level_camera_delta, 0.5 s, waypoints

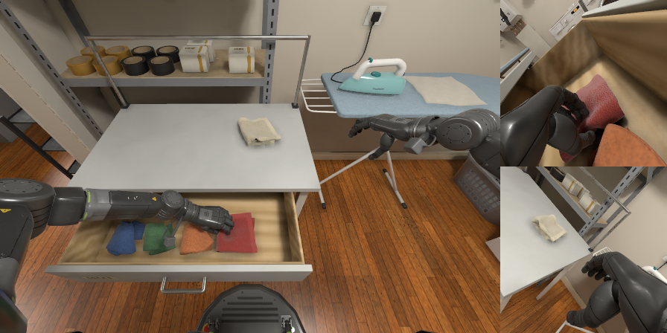R 337 413 422, -12 97 22, -45 -25 86, 72, tips 15 5 125, 21 91 126, 4 92 125, -13 93 122, -27 91 109. L -106 703 270, 21 98 0, -98 21 1, 28, tips 15 -27 124, 21 -69 125, 4 -70 125, -13 -69 122, -28 -70 110. Base. Head 0 49. Camera 1386, 0 77 63, 100 0 0

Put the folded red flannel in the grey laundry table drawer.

R449505539500504500471t500512499i500485500m499485500r500482500l499486501 L490499501500500510513t500508500i500494500m500495500r500494500l501494499 B500500500
